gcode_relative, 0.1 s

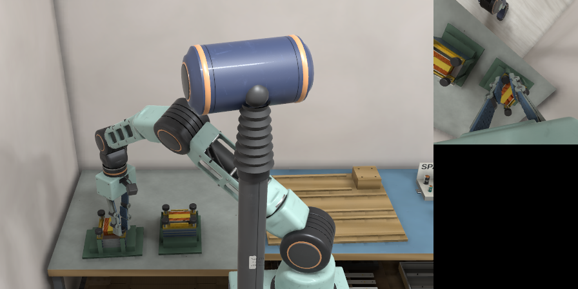R 384 445 98, -1 0 -100, -77 63 1, 21. Base. Camera -963 244 1170, 85 -4 -52, -5 -100 -1

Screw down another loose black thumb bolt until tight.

G91 G1 X0.0 Y0.0 Z0.0 A0.0 B0.0 C0.2 S30.8
